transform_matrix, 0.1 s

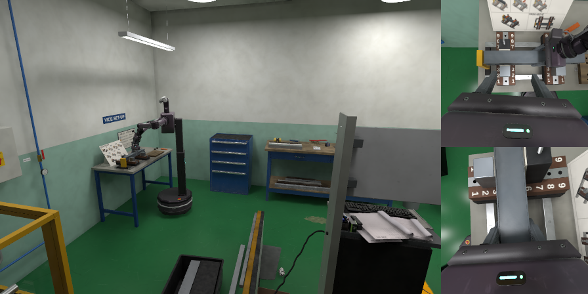R 509 123 124, 17 47 -86, 94 -34 0, 55. L 456 251 303, 45 -22 -87, -43 -90 0, 75. Base. Camera -346 3408 1052, -10 -96 -25, -100 10 0
right matrix: 0.299 0.939 0.170 0.509 0.811 -0.344 0.473 0.123 0.503 -0.003 -0.864 0.124; gripper: 0.055
left matrix: 0.782 -0.431 0.450 0.456 -0.373 -0.902 -0.217 0.251 0.499 0.002 -0.866 0.303; gripper: 0.075
base: 0.000 0.000 0.000

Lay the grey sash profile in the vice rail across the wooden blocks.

right matrix: 0.300 0.938 0.173 0.511 0.810 -0.346 0.474 0.128 0.504 -0.002 -0.864 0.124; gripper: 0.045
left matrix: 0.782 -0.431 0.450 0.456 -0.373 -0.902 -0.216 0.251 0.499 0.001 -0.867 0.303
